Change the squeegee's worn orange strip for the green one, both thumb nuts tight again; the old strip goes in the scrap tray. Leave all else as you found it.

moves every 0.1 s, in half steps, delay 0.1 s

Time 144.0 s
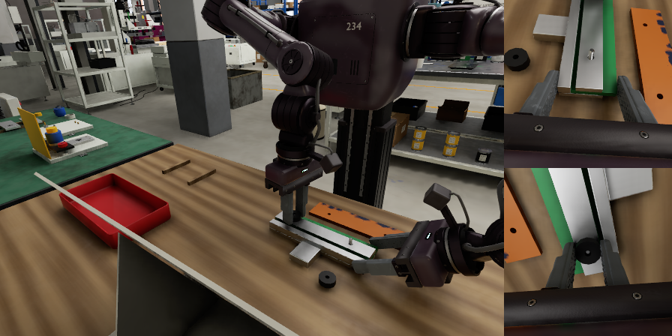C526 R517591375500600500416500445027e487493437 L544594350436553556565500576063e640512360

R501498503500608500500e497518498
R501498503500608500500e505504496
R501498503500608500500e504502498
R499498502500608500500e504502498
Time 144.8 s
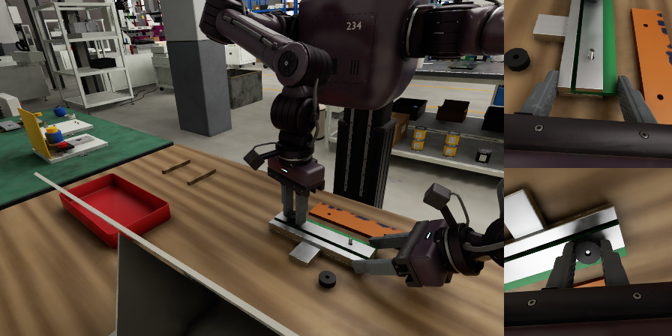C526 R517591375500600500452500588027e485497437 L544594350435553555565500576063e640512360

R498498503500608500500e505504496
R498498503500610500500e508498495
R500498504500610500500e505504496
R500498504502610501500e504504498
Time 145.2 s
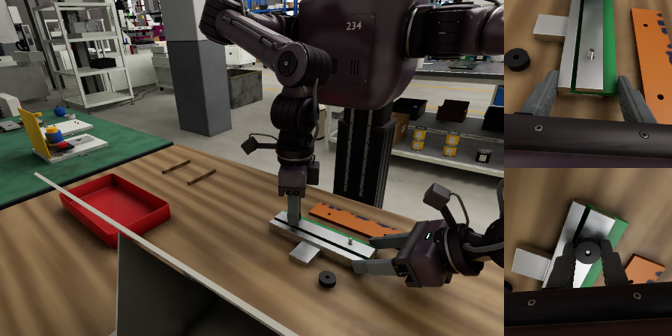C526 R517591374500600500532500595027e485497437 L544594350436553555565500576063e639512359

R498498503502610501500e508502495
R498498503500610500500e505504496
R498498503500610500500e504500498
R498498503500610500500e505506496
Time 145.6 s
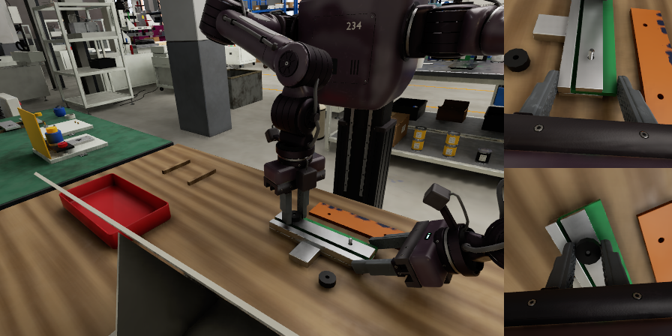C526 R517591375500600500591500541028e485497437 L544594350436553556566500575063e639512359

R499498502500610500500e505506496
R498498503500610500500
R498498503500602500500
R498498503500564500500
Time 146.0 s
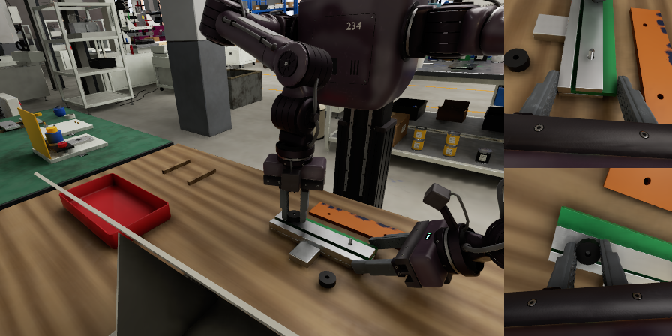C526 R517591375500600500592500460025e484499437 L544594350436553556566500575063e639512359

hold
R499498502499508502500
hold
hold
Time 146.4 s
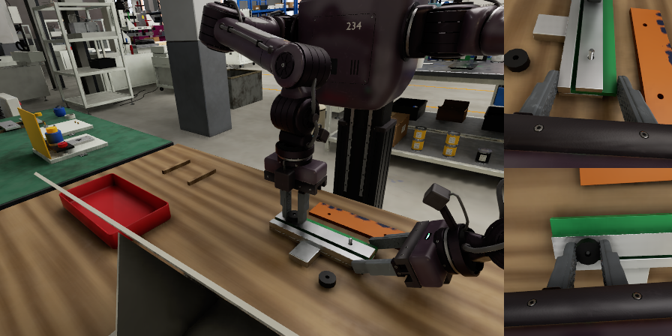C526 R517591375500600500578500437025e484501437 L544594350436553556566500575063e639512359

hold
R498498503500502500519 L501498503500500500519
hold
hold
L501498503
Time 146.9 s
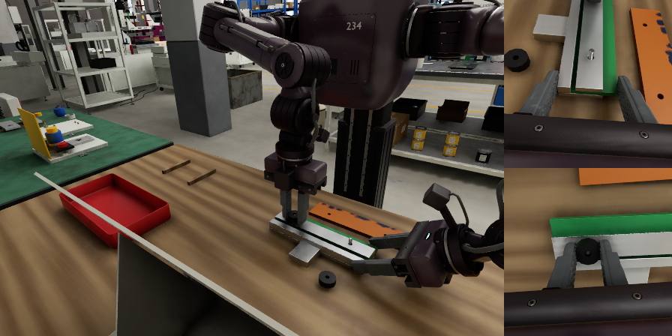C526 R517591375500600501577500436025e484501437 L544594350436553556566500575070e639512359

hold
hold
R502492504
R502478504
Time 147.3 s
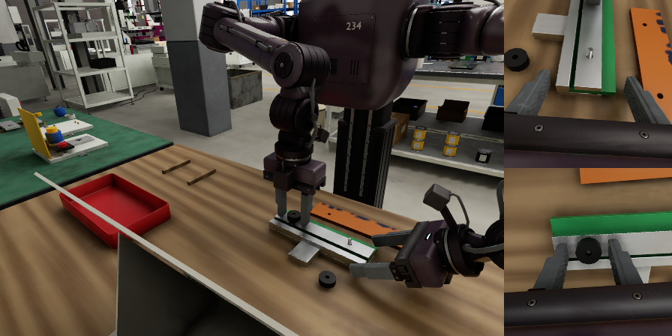C526 R517591375500600501577500436044e484501437 L544594350436553556566500575082e639512359

R501468503e507474500
R501468503e513464499
R501476503500480500500e512466500
R501488503500436500500e512472500
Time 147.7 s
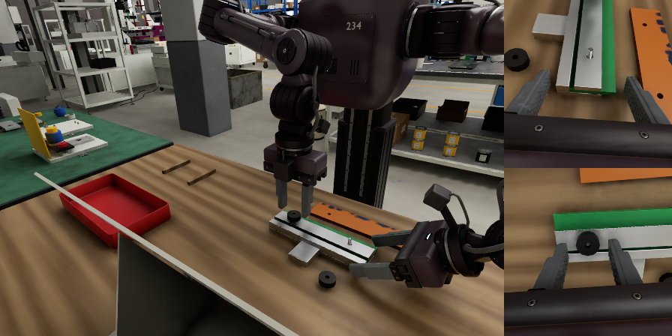C526 R517585375500600500577500436044e484496438 L544594350436553556566500575082e639512359

R500496504500404500500e514472500
R500498504500394500500
R499498502500392500500
R499498502498392499500
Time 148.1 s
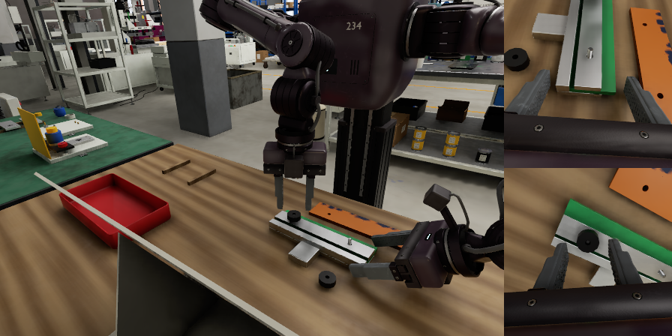C526 R517584375500600501600500494044e487489438 L544594350436553556566500575082e639512359

R501498503498392499500
R500498504500392500500
R500498504500392500500
R501498503500392500500e527472499
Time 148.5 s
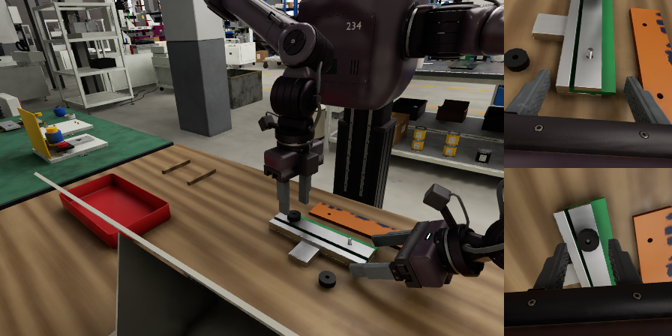C526 R517584375500600500572500570044e489484439 L544594350436553556566500575082e639512359

R501498503500392500500
R500498504498392499500e511492498
R500498504498394499500e499506497
R498500503500394500500e500510496
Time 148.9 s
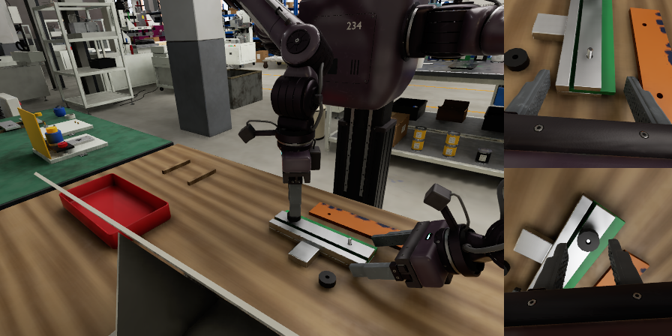C526 R517584375500600500496500600044e493479439 L545594350436553556566500575082e639512359

R499500502500392500500e505506496 L496488502497500498462
R501498503498392499500e507500497 L494470498493500493500
R501498503498392499500e504500498 L489464495487498487500
R500498504500392500500e500506496 L480474494481500478500
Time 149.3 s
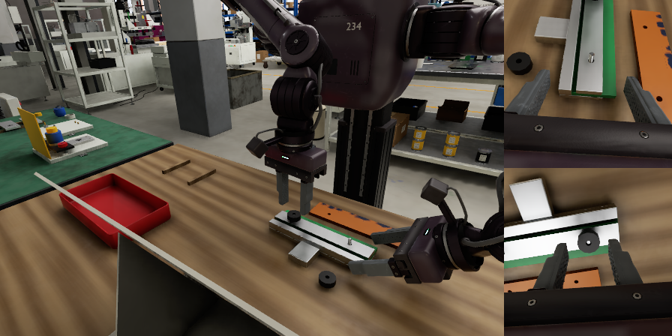C526 R517584374500600500424500565044e493479439 L544592350437556555566500575081e640510360

R498500503496410500540 L475488491477500473500
R495502504486444496540 L474498488475500472500
R492500505478470493540 L477502488475500472500
R491500506473478490540 L477502488475500472500
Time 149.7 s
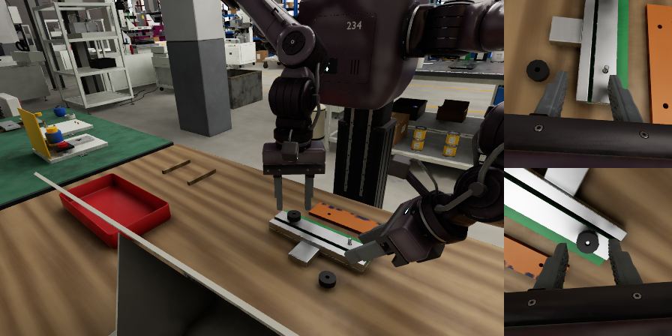C526 R517585375502600496400502506044e491478441 L539589347449574544566500576044e634504357

R493500507473478490536 L477500488475500472500
R493500507474478488500 L477500488477500473500
R493500507474478488500 L476500485477500473500
R493500507475476491500 L476500485475500472500
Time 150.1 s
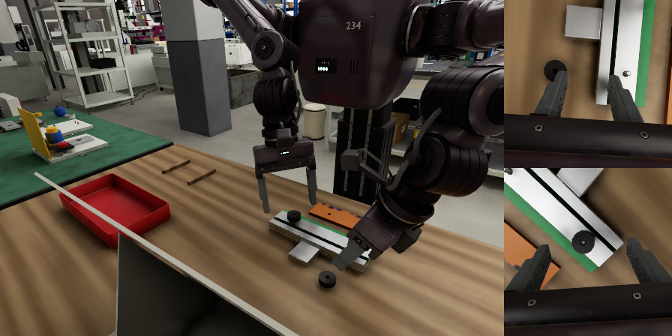C526 R515585376512597478401509487084e479477450 L534589344467590529566500575044e622498355

R493500507475476491500 L477498488475500472500
R495498508474478488500 L477498488475500472500e407472507
R495498508474478488500e446538546 L480498487477500473500e409474512
R493498507473478490500e442552549 L482496488479500477500
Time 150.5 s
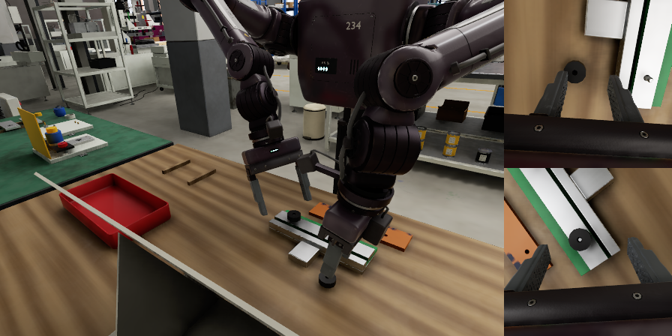C526 R514585377524590463406512468086e469479459 L529590340487599511566500575044e604492355

R493498507473478490500e447556549 L487498494485500483500
R495498508473476490500e455556547 L494498498491500492500
R495500508475476491500e462554547
R496498509476476489500e470552543 L503498502500500500500
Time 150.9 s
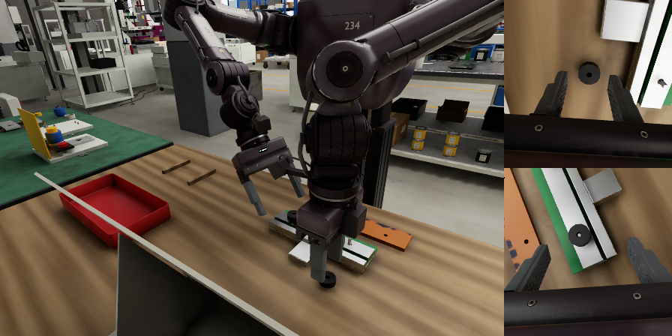C526 R512585378539578451414511449086e457490470 L525589338500600500566500575044e592489357

R496498509474476488500e476544541
R493498510473476490500e481546537
R493498510475478491500e484548532
R493496510478480490500e489536524
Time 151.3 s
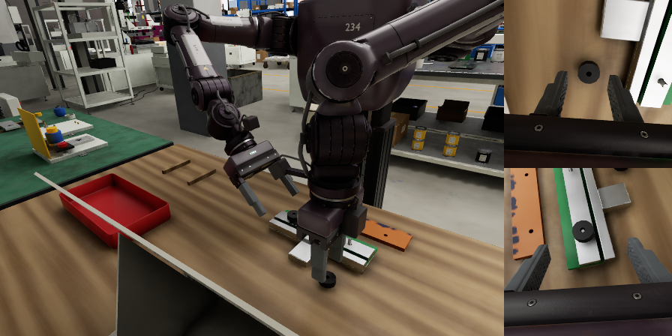C526 R511585380554565446426505433086e451500480 L526589338500600500566500575044e592490357

R496498509484484492500e495522511 L502500501
R500500504491492496500e499514502
R502498501
hold
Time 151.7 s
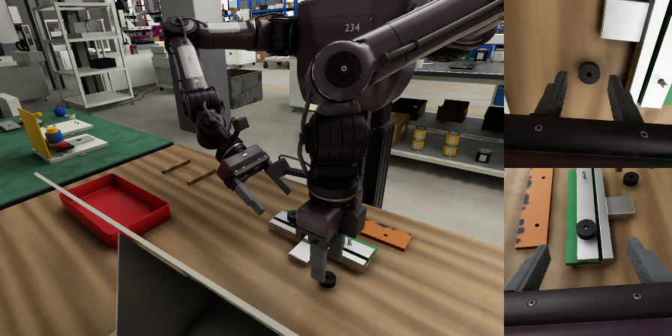C526 R509585381563555445434500425086e450506484 L525589338500600500566500575044e592490357

hold
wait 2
R504500500 L503500499
hold
R503498499 L503500502
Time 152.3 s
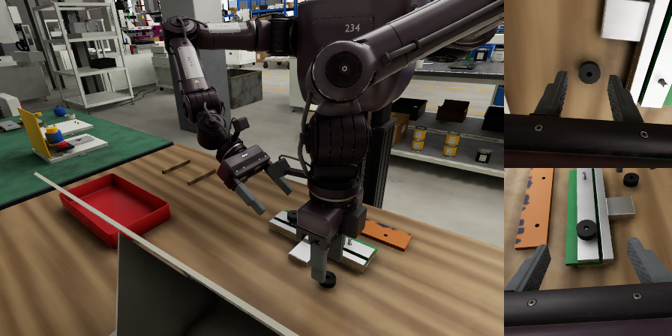C526 R510585381563555445434500425086e450506484 L526589338500600500566500575044e592490357

hold
hold
R509518497500500500496 L501512503500500500497e492516497
R516536489 L502526504e493532493
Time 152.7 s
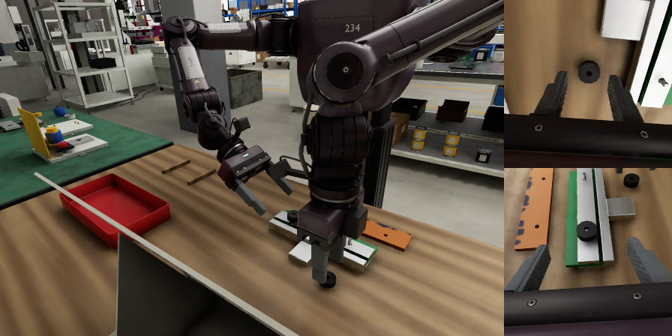C526 R510585381563555445434500425086e450506483 L526590338500600500566500575044e592490357

R513542492502502501500 L503532502e493534493
R505536496 L502526501500502500500
R502522501500500500500 L502514504
hold
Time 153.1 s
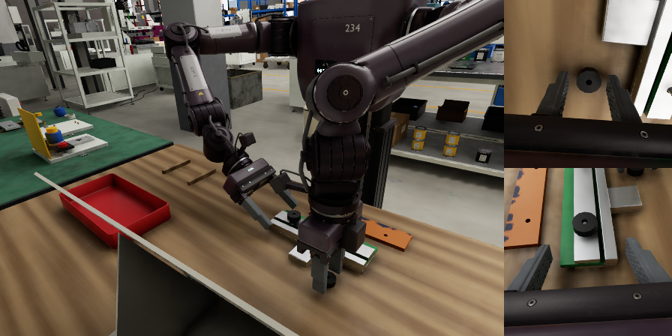C526 R512593378563555445434500425082e451511479 L526596338500600500566500575041e592495356

hold
hold
hold
hold
hold
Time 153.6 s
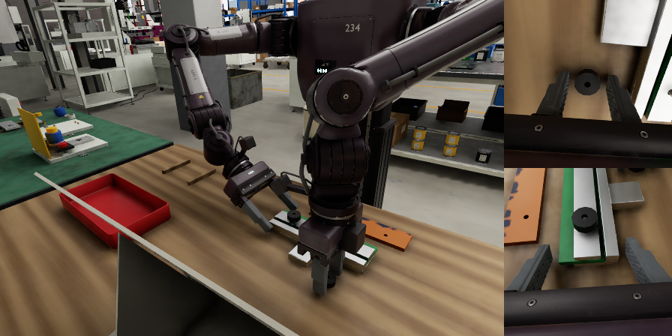C526 R512594379563555445434500425082e451511478 L526596338500600500566500575041e592496356

R501500503500500500466 L501500503500500500471
hold
hold
R502500501
hold
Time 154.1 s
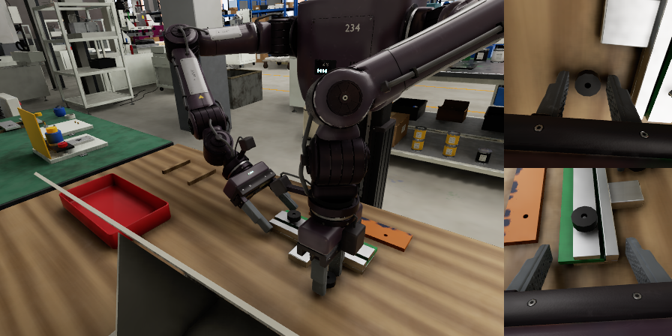C526 R512594379563555445434500425076e451511478 L526597338500600500566500575035e592496356

hold
hold
L502494501
L502474501
L504454505
